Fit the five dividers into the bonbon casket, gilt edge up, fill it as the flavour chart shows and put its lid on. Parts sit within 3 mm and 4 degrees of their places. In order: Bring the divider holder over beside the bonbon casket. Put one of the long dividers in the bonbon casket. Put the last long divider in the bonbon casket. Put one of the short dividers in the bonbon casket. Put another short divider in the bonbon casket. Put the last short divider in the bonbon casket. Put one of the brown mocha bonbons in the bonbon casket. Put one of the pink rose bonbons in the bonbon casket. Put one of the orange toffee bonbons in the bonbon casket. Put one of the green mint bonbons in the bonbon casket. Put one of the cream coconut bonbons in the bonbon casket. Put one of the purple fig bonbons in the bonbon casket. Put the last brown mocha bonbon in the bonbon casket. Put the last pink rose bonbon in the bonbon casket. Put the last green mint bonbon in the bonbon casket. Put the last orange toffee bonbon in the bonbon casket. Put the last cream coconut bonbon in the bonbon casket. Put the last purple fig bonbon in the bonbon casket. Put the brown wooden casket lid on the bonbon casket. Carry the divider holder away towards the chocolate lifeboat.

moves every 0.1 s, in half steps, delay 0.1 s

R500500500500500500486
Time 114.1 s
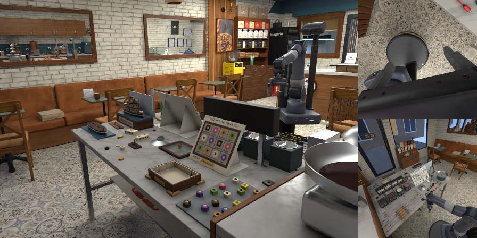C515 R682590710500600500400500508110e741501764

R500502493500502500500
R499506478500506500500
R496514453500512500500
R494522426500520500500
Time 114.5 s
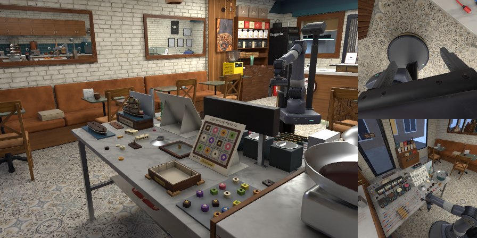C515 R682590707500600501401500512096e740502763

R494526404500524500500
R493528397498524499500
R494530395498524499500
R494532395499524502500
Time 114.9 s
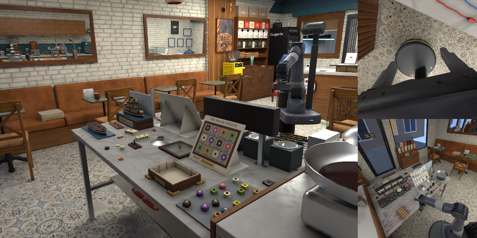C515 R681597686501600501404500529096e731505750

R493532394499524502500
R493530394498524499500
R493528394498524499500
R493530394497524501500
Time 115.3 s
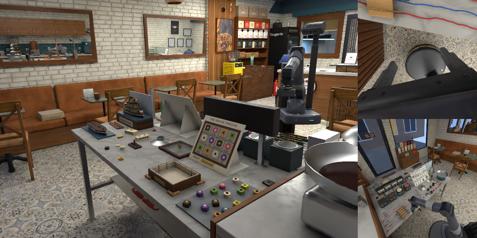C515 R679604663501600501411500546096e723513732

R494530395497524501500
R493530394497524501500
R493532394500524500500
R494534400500524500500
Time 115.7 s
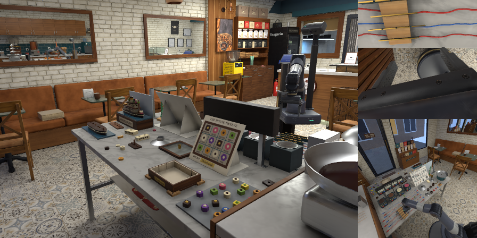C515 R678611640500600500421500561096e717526715

R495538412497522501500
R494542430497520501500
R495538455497516501500
R498530477497510501500
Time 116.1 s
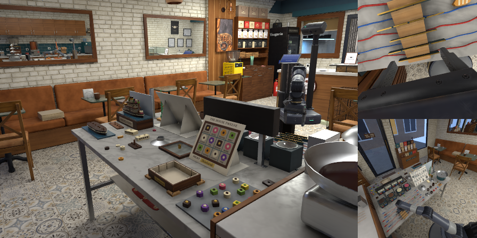C515 R677620622500600501432500573096e713546699

R500518493
R500508500500500500500
R499504502
hold
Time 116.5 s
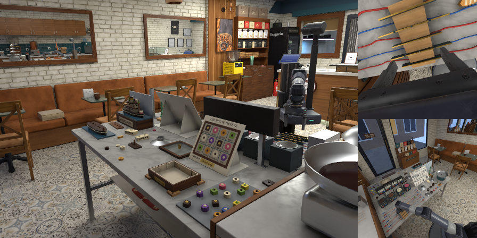C515 R677624620500600500434500575096e712551696

hold
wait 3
R502496504
hold
hold
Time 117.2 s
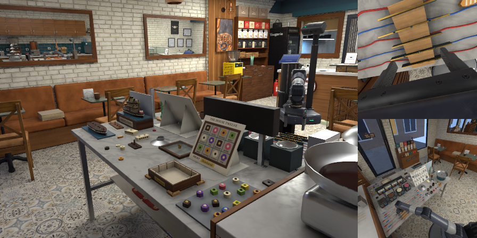C515 R677624620500600500434500575096e712551696

hold
R499510502
R496522500
R492542497
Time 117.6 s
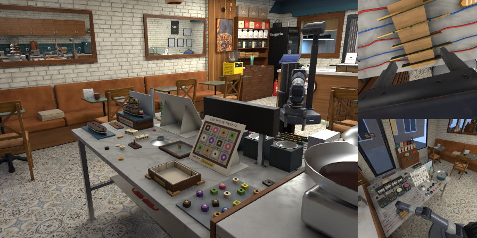C515 R677625620500600500434500575096e712551696

R490554496
R493558500
R497548501
R499538502
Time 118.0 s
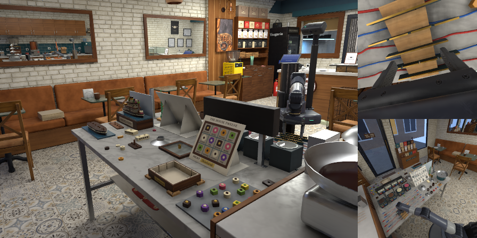C515 R675637620500600500434500575096e711556694

R500526500
R499514502
hold
hold
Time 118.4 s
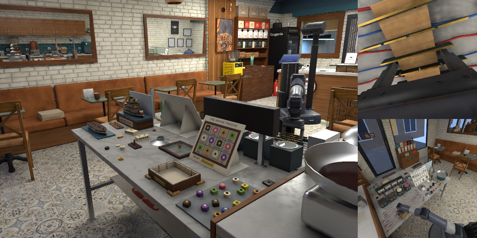C515 R675642620500600500434500575096e710559693

R502498501500502500460
R502498501500502500460
R502498501500500500460
R501498503500500500460
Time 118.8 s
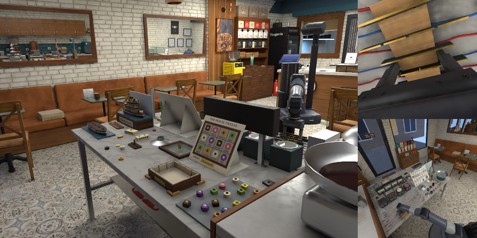C515 R675642620500600500435500576080e710559693

R501498503498500499490
R499498502500500500490
R499498502500500500490
hold
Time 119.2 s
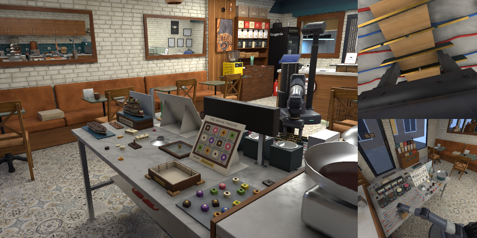C515 R675642620500600500434500576079e710559693

hold
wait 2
R502482501
R502468501
R501456503
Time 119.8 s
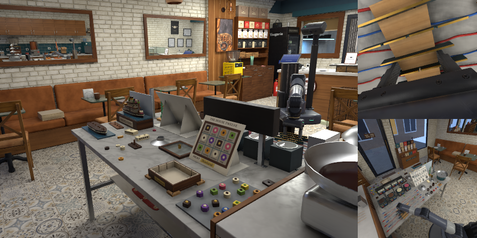C515 R675640619500600500434500576079e710559693

R502456504
R504456505
R511458509
R519440514499496502500
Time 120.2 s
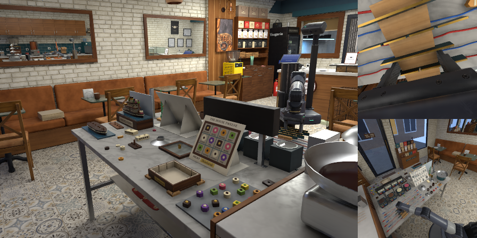C515 R676631620501600500435500576079e711555695

R530416521499492502500
R535400527500490500500
R539398529501488498500
R543398529500488500500
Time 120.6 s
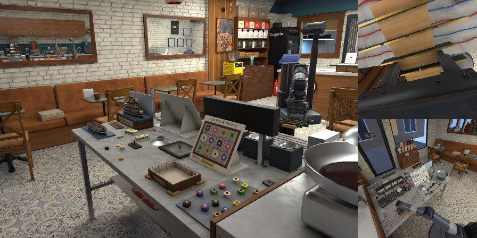C515 R682613624500600500430500571079e715542700

R544402532500488500500
R547404534500486500500
R551406536500488500500
R554406538500488500500
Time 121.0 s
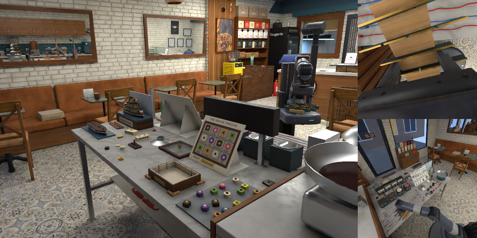C515 R692592631500600499423500564079e722529709

R558410543500486500500
R561418545501486498500
R567420548500488500500
R572432552500488500500
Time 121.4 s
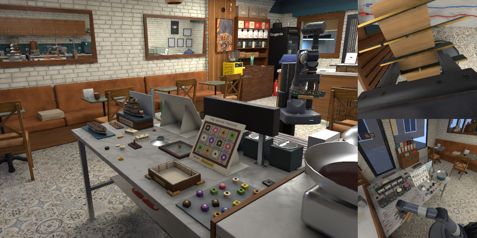C515 R705573640500600499417500556079e730518720

R578440556500486500500
R582454558500486500500
R587464561501488498500
R589480562501488498500
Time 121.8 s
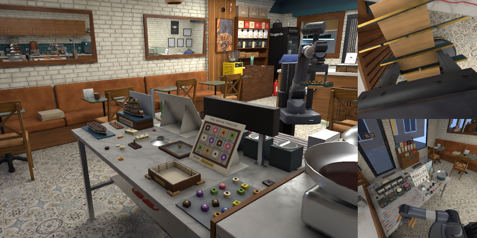C515 R722562652500600499412500548079e739509734

R590492563500488500500
R589496565500488500500
R588498564501486498500
R578498556501486498500
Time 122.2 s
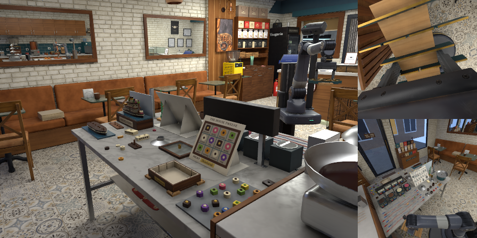C515 R742560665500600500408500539079e746503749

R566498546500488500500
R547498531500492500500
R530500521501494498500
R513500510
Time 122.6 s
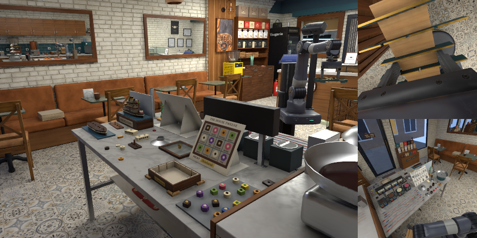C515 R755560674500600500405500532079e748502759

hold
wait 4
R498498499
hold
R497500501
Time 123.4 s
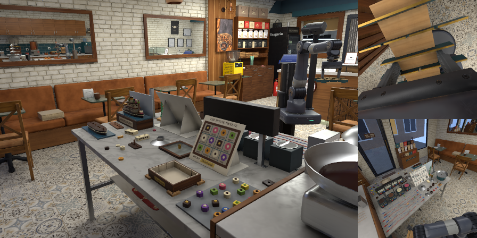C515 R756560675500600500405500531079e748502760

hold
hold
E491502
E468506
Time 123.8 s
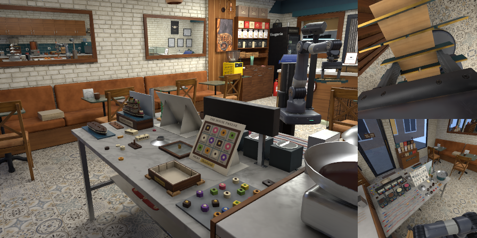C515 R756560675500600500405500531079e748502760

E437512
E413516
E408517
E426513
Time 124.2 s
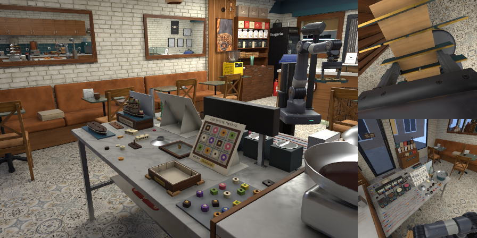C515 R756560675500600500405500531079e748502760

hold
hold
hold
hold
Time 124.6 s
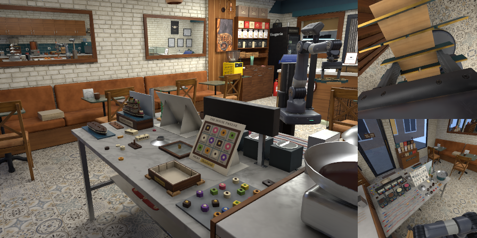C515 R756560675500600500405500531079e748502760

hold
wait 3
B499496498
B498491496
B496486493
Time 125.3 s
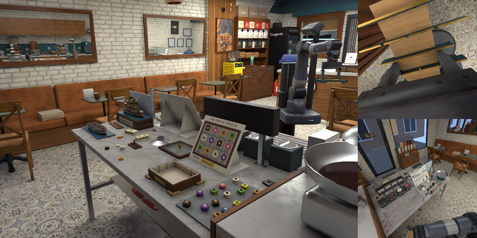C515 R755560675500600500405500531079e748502760

B495482491
B494478489
B492473487
B491469484
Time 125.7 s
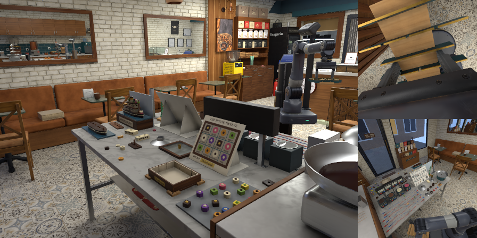C515 R745560677500600500406500534079e740502762

B490465482
B489461481
B487456478
B486453476
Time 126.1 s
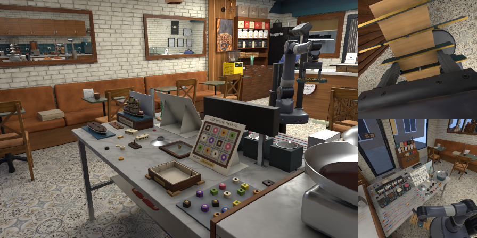C515 R725560683500600500408500539079e724502769

R498496502498500500500 B485450475
B484446474
B483444472
B483441470
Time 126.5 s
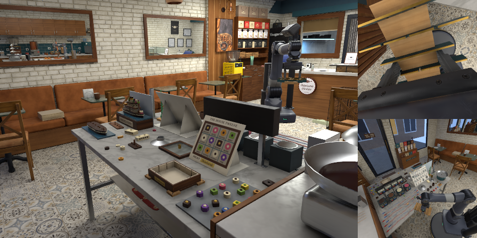C515 R696560694500600500411500546079e702502780

B482438469
B481436468
B480434467
R498498502 B480433466
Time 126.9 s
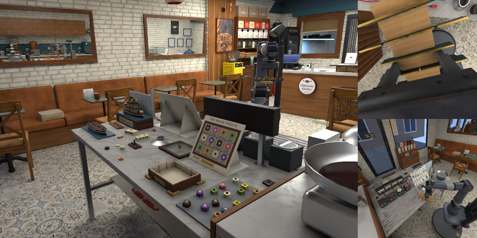C515 R661560710500600500416500554079e675502795

B479431465
B478429464
B478428464
B478429465
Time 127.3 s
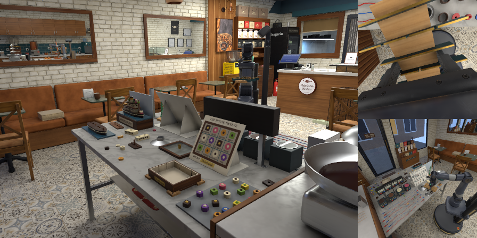C515 R625560732500600500422500562079e648502815

B478429464
B478428464
B479429464
B479430465
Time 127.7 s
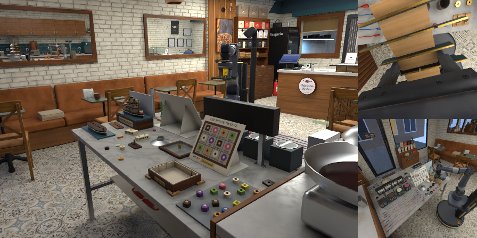C515 R590560759500600500429500571079e622502839

B479432465
B479432466
B480433467
B481435468
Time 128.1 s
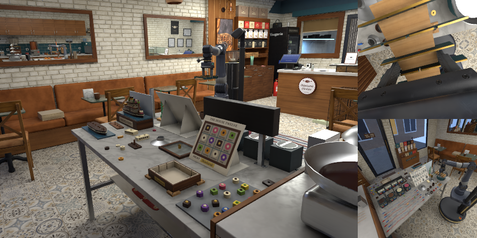C515 R559560788500600500437500578079e599502864

B482438469
B482442470
B483444472
B484447473
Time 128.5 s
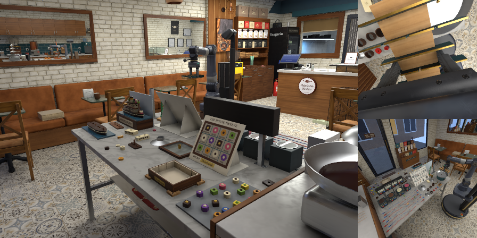C515 R534560818500600500445500583079e581502889

B485450475
B487453477
B488456478
B489461480
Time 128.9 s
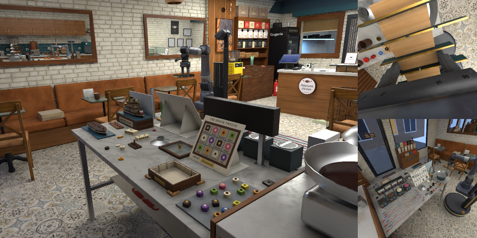C515 R516560843500600500451500587079e568502911

B489464482
B491469485
B492473486
B494478489
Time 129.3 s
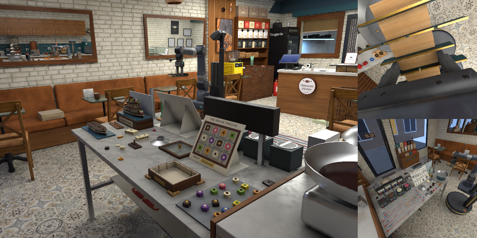C515 R504560862500600500456500590079e560502926

B495482491
B496487493
B498491496
hold
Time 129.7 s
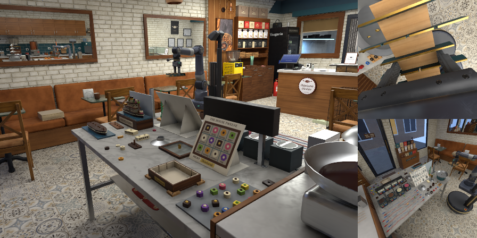C515 R498560872500600500459500591079e556502935

hold
hold
hold
hold
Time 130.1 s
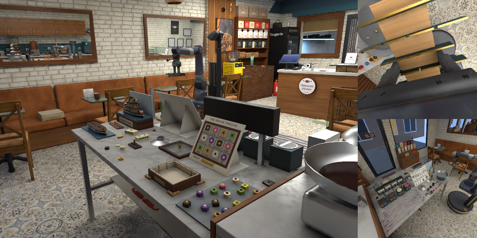C515 R498560872500600500459500591079e556502935

hold
B502497502
B504494505
B507490508
B509486511
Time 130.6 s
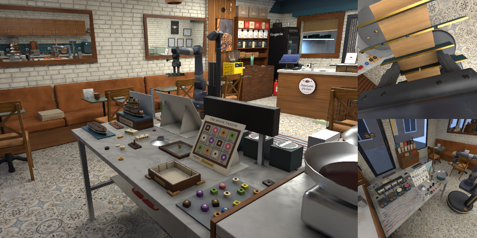C515 R497560872500600500458500591079e554502936

B512482514
B514480517
B517476520
B519473522
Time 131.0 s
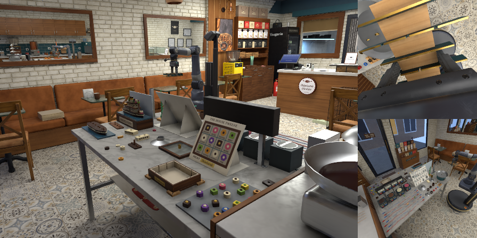C515 R491560872500600500454500589079e547502938

B521470524
B524466527
B526463530
B528461532
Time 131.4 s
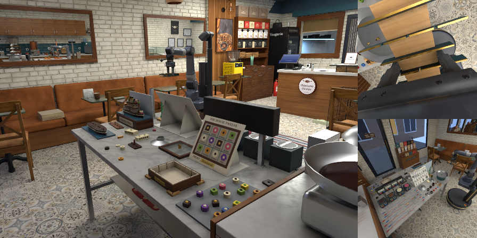C515 R481560870500600500447500585079e533502940

B529459534
B532455537
B533453538
B536451540
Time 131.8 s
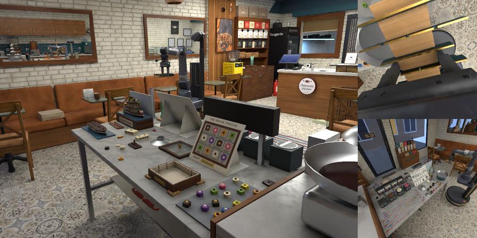C515 R469560867500600500439500579079e513502942

B537450542
B538448544
B539445545
B541443546
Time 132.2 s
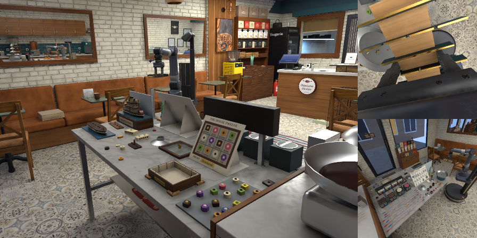C515 R454560862500600500429500570079e488502941

B542443547
B544441549
B544440549
B543440549
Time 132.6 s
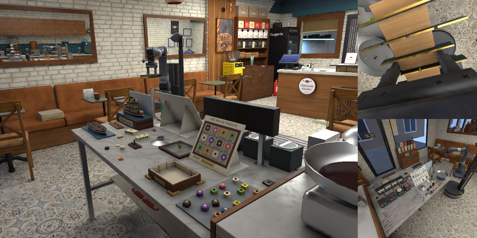C515 R438560853500600500419500559079e461502937

B544440550
B545439551
B544440550
B544440550
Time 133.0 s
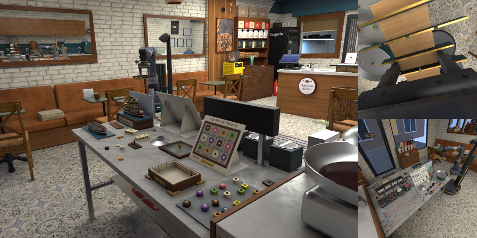C515 R422560842500600500411500546079e432502928

B544440550
B544441549
B543442548
B543441549
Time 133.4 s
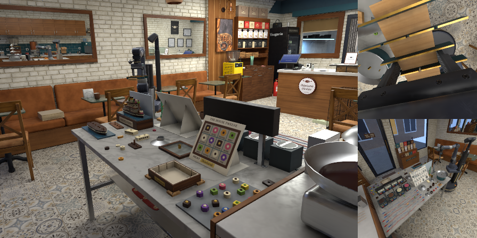C515 R410560828500600500405500532079e406502915

B541443547
B540445546
B540446544
B539447543
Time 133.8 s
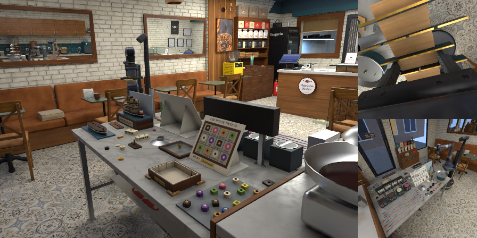C515 R399560814500600500402500519079e383502900

B536450541
B534452540
B533454538
B532456536
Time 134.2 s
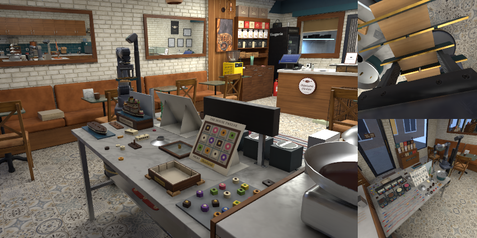C515 R392560800500600500400500506079e365502883

B529459534
B527462532
B526464530
B523467526
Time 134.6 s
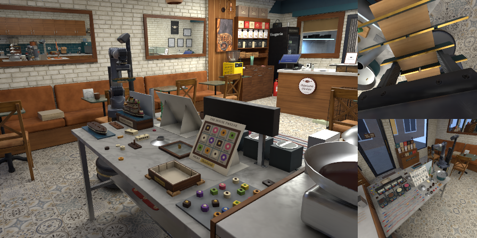C515 R387560788500600500400500496079e352502867

B521470524
B518474521
B516477519
B513481516
